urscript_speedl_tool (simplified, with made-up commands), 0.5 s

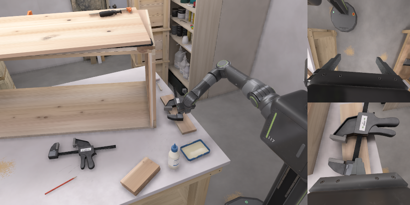R 175 1020 1192, -15 88 45, 95 0 30, 0. L 533 713 326, 0 100 0, 39 0 -92, 110. Camera 1998, -1 62 79, 100 2 0

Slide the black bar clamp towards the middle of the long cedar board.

right: speedl(in_tool([0.044, 0.003, 0.011, -0.06, -0.04, 0.14]), a=5)
right: rq_move(172)
left: speedl(in_tool([0.000, 0.000, 0.000, 0.00, 0.00, 0.00]), a=5)
left: rq_move(0)
